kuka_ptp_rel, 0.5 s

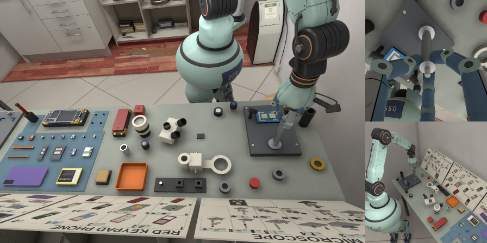R joints 24 25 106 3 45 96, 433 -196 995, 0 0 -100, -53 -85 0, 15, tips 0 -14 146, 17 5 146, -9 10 146. Torso joints 311. Base. Camera 549 -637 1514, -52 34 -79, 67 73 -13

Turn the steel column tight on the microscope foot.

PTP_REL {A1 0.11, A2 -0.01, A3 -0.14, A4 0.28, A5 0.20, A6 17.96}
GRIP(33.9)
SET_index({index_x -1.7, index_y 3.2, index_z -0.5})
SET_middle({middle_x -1.8, middle_y -3.1, middle_z 1.4})
